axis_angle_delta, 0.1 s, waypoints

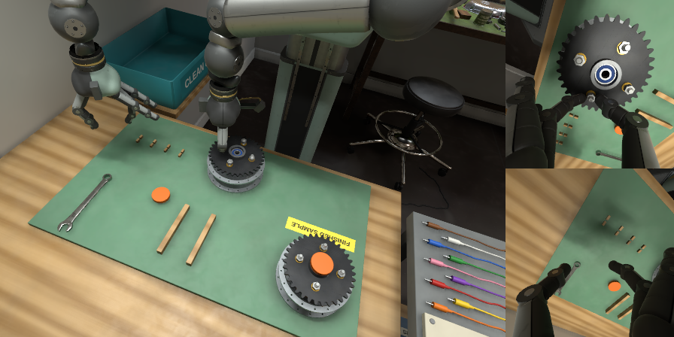R 466 -391 145, -1 0 -100, -64 77 0, 58, tips 0 -39 145, 23 103 129, 0 37 146, -23 101 131. L 381 -137 103, 0 0 -100, 92 39 0, 13, tips 0 17 144, 23 -86 142, 0 -14 145, -23 -83 143. Base. Camera 869 65 626, -64 -15 -76, -34 94 10

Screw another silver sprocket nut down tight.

right position: 0.0 0.0 0.0; rotation: -0.33 -0.06 -0.94 0.8; gripper: 5.8; thumb: 0.0 0.0 0.0; index: 0.0 0.1 0.0; middle: 0.0 0.0 0.0; ring: 0.0 0.2 -0.2
left position: 0.1 0.0 -0.3; rotation: 0.00 -0.01 1.00 32.8; gripper: 1.6; thumb: 0.0 0.1 0.0; index: 0.0 -1.7 -1.3; middle: 0.0 -0.1 0.1; ring: 0.0 -2.0 -1.4
base: 0.0 0.0 0.0
